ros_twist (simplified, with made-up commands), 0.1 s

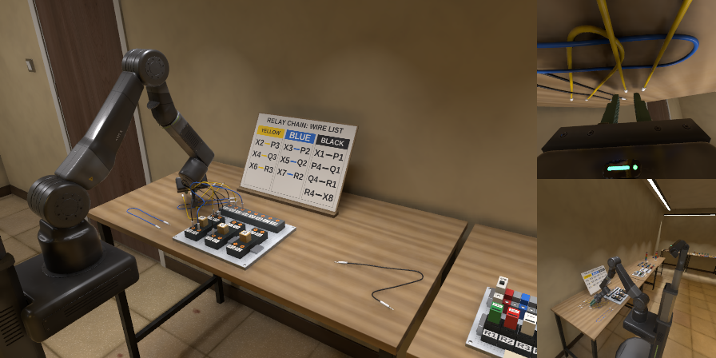R 593 103 27, 46 63 -62, -81 59 0, 25. Base. Camera -372 -1022 677, 73 56 -39, 59 -80 -5

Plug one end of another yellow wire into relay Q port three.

twist: {linear: {x: 0.005, y: 0.009, z: -0.033}, angular: {x: 0.00, y: 0.00, z: 0.00}}
gripper: {position: 0.018}
cmd_vel: {linear: {x: 0.000, y: 0.000}, angular: {z: 0.00}}
